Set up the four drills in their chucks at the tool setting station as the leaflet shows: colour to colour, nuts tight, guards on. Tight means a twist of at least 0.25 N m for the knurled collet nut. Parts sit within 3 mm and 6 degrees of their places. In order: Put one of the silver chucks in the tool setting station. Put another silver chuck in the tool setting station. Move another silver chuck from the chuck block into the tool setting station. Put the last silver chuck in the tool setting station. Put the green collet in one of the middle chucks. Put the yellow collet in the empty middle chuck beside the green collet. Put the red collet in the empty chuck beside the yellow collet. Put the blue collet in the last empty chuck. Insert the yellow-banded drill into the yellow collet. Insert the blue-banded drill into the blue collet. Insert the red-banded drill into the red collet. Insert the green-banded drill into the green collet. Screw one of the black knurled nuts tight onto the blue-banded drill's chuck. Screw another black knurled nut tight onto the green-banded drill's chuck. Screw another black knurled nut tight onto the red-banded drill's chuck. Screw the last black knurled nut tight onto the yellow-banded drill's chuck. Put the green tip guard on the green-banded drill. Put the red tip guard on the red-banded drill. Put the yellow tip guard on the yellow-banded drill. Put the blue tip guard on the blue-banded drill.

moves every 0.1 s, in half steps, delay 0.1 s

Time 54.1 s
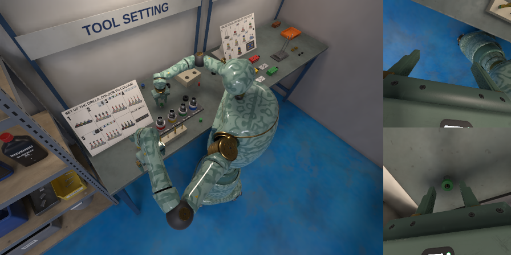C557 R466758469500600500588500548050e527691505 L468709339500600500571500570110e499674276

R500514500500500500500
R500504500500500500460
R502500500500500500460
R502498500500500500461
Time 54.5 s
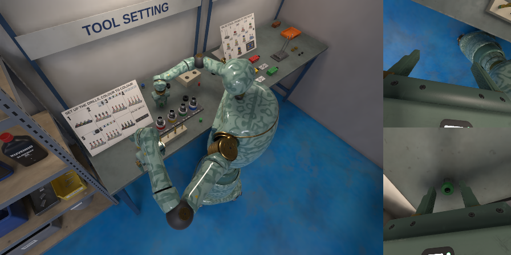C557 R466762469500600500587500549039e527693504 L468709338500600500571500570110e499674276

hold
hold
hold
hold
hold
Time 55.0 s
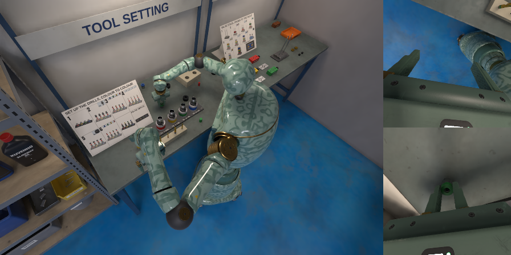C557 R466762469500600500587500549024e527693504 L468709339500600500571500570110e499674276

R500482500
R502462500
R506438499500498500500e504472507
R511416496500496500500
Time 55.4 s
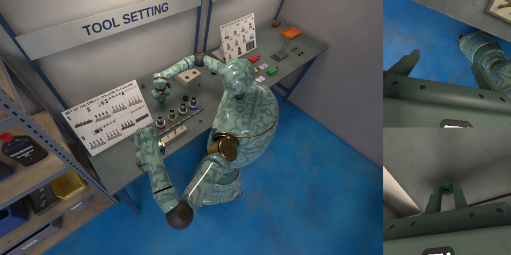C557 R466756469500600500587500549024e527691505 L468709339500600500571500570110e499674276

R524402489500494500500
R541400481500492498500
R560408473500492498500
R577424466500492498500
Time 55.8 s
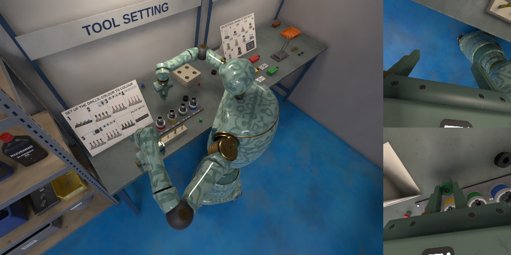C557 R472736466499600500584501554024e530680508 L468709339500600500571500570110e500674276

R590446459500492498500
R599466455500492498500
R595484456500494498500e517504515
R584498462500494498500
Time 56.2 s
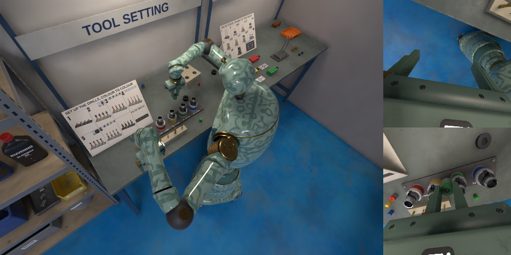C557 R492725457499600500581501558024e536673513 L468709338500600500571500570110e500674276

R556512474
R530520486
R513516493
hold
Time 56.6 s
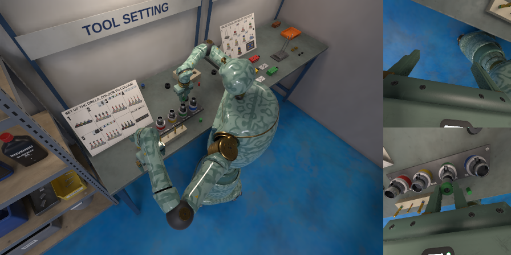C557 R502728452500600500580500560024e537676515 L468709338500600500571500570110e500674276

hold
hold
R502502500
R502506500
R502508498
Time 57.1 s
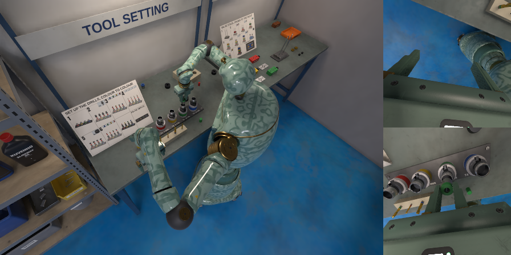C557 R503729452500600500580500560024e537677515 L468709339500600500571500570110e500674276

R502510498
R502510498
R502510500
R502510500
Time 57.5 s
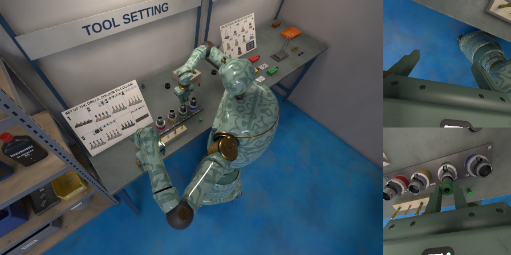C557 R503731452500600500580500560024e537678515 L468709339500600500571500570110e500674276

R502510500
R502508500
R500504500
R500498500
hold
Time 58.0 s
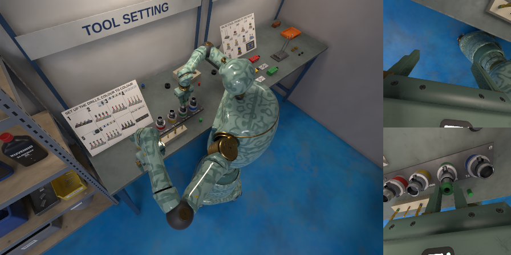C557 R503733452500600500580500560024e537679515 L468709338500600500571500570110e500674276

hold
R502498500
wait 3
R500494500
hold
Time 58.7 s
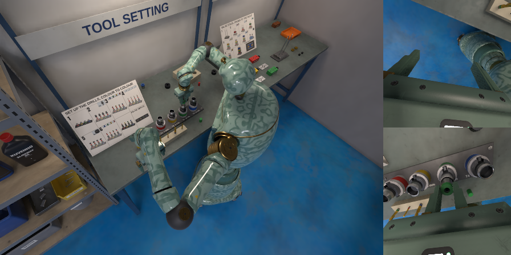C557 R503733452500600500580500560024e537679515 L468709339500600500571500570110e500674276

R500496500
R500498502502500500500
R500500502
R500502500
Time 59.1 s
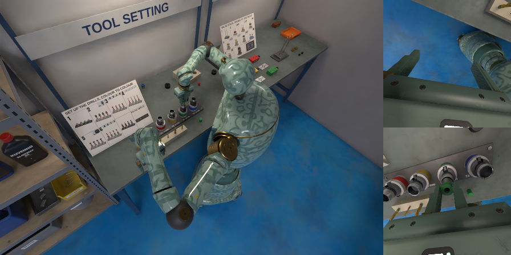C557 R503732452500600500580500560024e537679515 L468709339500600500571500570110e500674276

R502504500
hold
R500502500
R500504500
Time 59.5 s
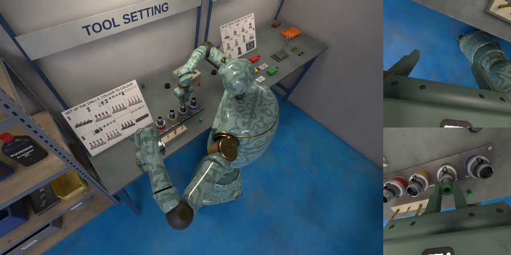C557 R503733452500600500580500560024e537679515 L468709339500600500571500570110e500674276

R502508500
R502508500
R500510500
R500510500
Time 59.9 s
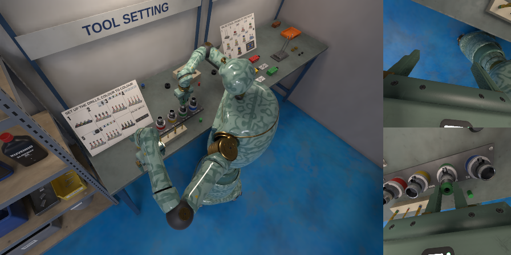C557 R503735452500600500580500560024e537680515 L468709339500600500571500570110e500674276

R502510500
R502508500
R502506500
R500502500
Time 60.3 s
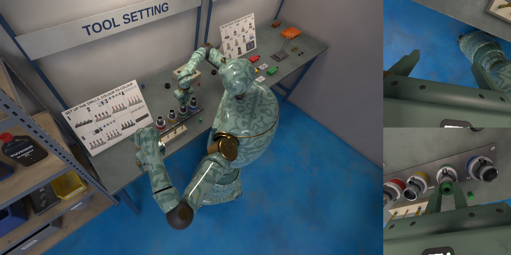C557 R503737452500600500580500560024e537681515 L468709339500600500571500570110e500674276

R500502500
R500502500
R500502500
R502502500
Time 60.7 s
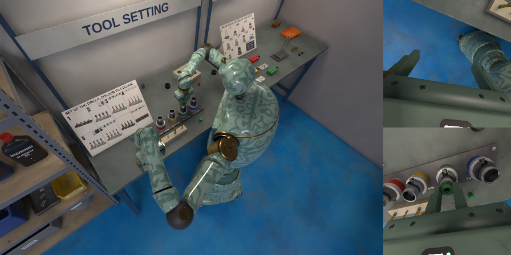C557 R503738452500600500580500560024e537682515 L468709339500600500571500570110e500674276

R502502500
R502504500
R500506500
R500498500
hold
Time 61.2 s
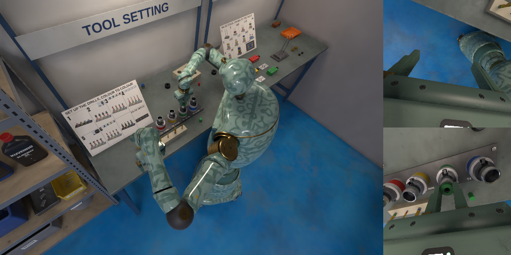C557 R503739452500600500580500560024e537682515 L468709338500600500571500570110e500674276

hold
hold
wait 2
R502500500500500500516
hold
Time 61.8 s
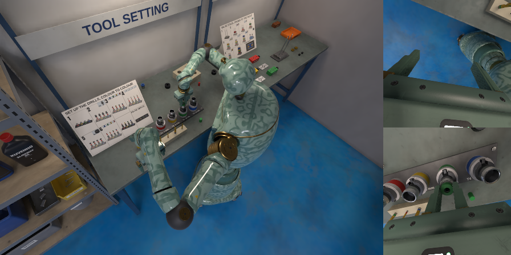C557 R503738452500600500580500560024e537682515 L468709339500600500571500570110e500674276

hold
hold
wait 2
R500484500
R500468500
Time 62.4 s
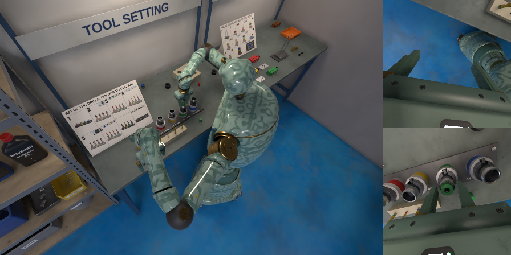C557 R503738452500600500580500560040e537682515 L468709339500600500571500570110e500674276

R502458500
R502458500
R502474500
hold
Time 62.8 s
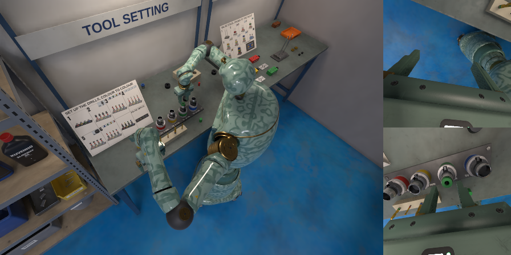C557 R503730452500600500580500560040e537677515 L468709338500600500571500570110e500674276

hold
B500500501
B504504509
B509512523
R495500497 B514520538
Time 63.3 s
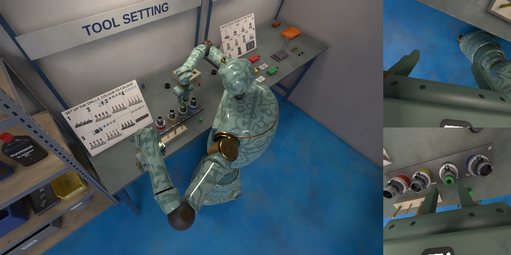C557 R501730450500600500579500562040e535677514 L468709336500600500570500572110e500674275

B518525549
B520527553
B519527552
B516523545
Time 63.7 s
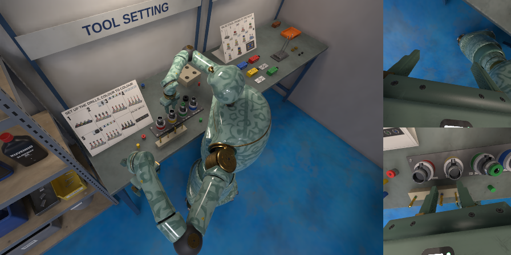C557 R481730429500600501569500573040e508677499 L465709311500600500558500581110e506674257

B512516533
B507509517
B504505509
B507506514
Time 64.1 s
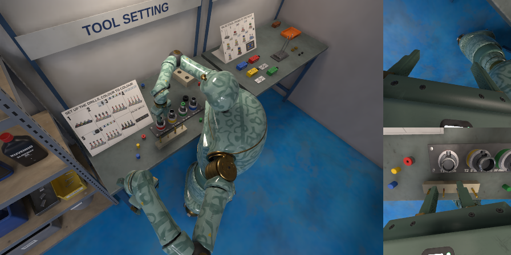C557 R472730416500600501562499578040e490677486 L466709297500600500551500586110e513674245

B513510526
B517514537
B520518543
B522519547
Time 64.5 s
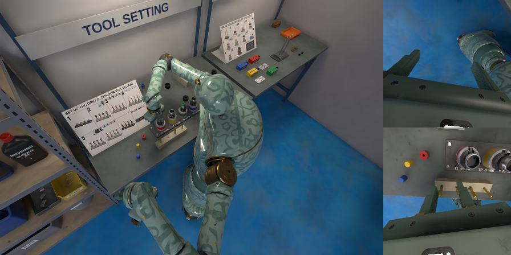C557 R462730403500600500555500583040e477677476 L467709285500600500543500590110e517674238

B522519547
B520517542
B516513533
B511509523
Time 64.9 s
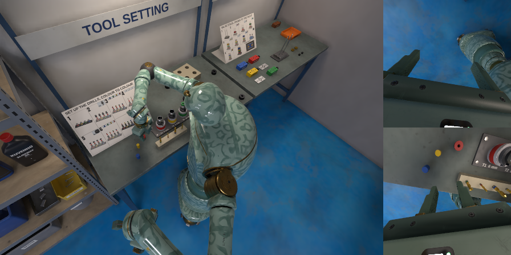C557 R450730382500600501543499590040e454677456 L471709265500600500531500595110e527674226

B505505511
hold
hold
hold
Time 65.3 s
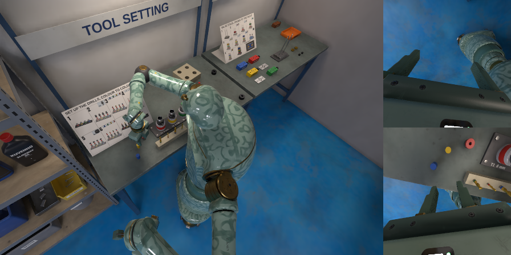C557 R448730377500600501541500591040e448677449 L472709261500600500528500596110e531674222

hold
hold
hold
R500480502500504500510
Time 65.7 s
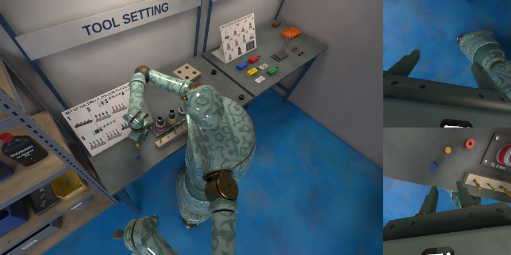C557 R448730377500600500541500591040e448677449 L472709261500600500528500596110e530674222

R500456502500512498500
R497426507497520496500
R493402516497528495500
R485392534497534495500
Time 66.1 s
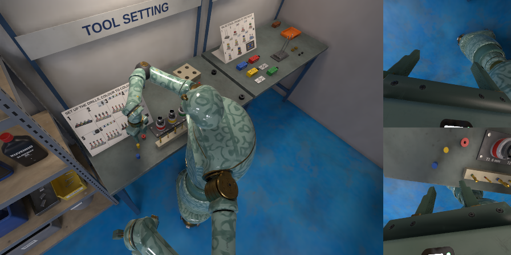C557 R447718379502600499551500586050e449672450 L472709261500600500528500596110e530674222

R474394550494538493500
R463404567494542493500
R454420581494544493500
R446440595493546495500
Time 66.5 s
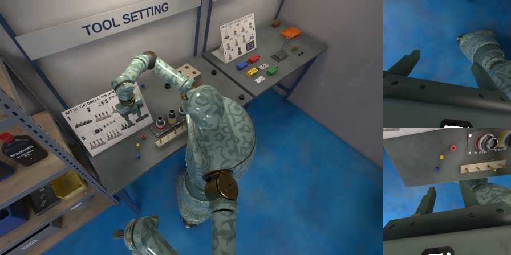C557 R441696391506600494574500567050e456662459 L472709261500600500528500596110e530674222

R442458604493548495500
R438474607493548495500
R435486610493550497500
R433498610493550497500
